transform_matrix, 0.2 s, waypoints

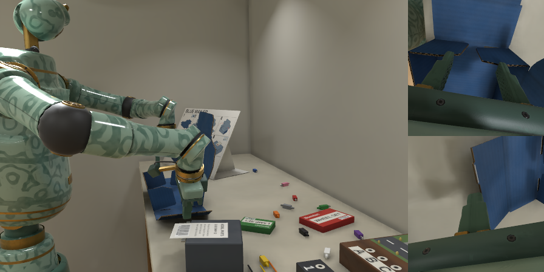R 478 -259 843, -2 39 -92, -5 92 39, 0. L 471 121 887, 2 1 -100, 100 -5 2, 64. Base. Camera 363 -1134 1165, 19 97 -14, 98 -19 -3
right matrix: -0.999 -0.047 -0.025 0.478 -0.053 0.920 0.389 -0.259 0.004 0.390 -0.921 0.843; gripper: 0.000
left matrix: 0.053 0.998 0.017 0.471 0.999 -0.053 0.009 0.121 0.010 0.016 -1.000 0.887; gripper: 0.064
base: 0.000 0.000 0.000

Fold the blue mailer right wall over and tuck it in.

right matrix: -0.999 -0.031 -0.034 0.480 -0.046 0.744 0.666 -0.249 0.005 0.667 -0.745 0.853
left matrix: 0.052 0.999 -0.012 0.472 0.999 -0.052 0.008 0.124 0.007 -0.012 -1.000 0.875; gripper: 0.065
base: 0.000 0.000 -0.001
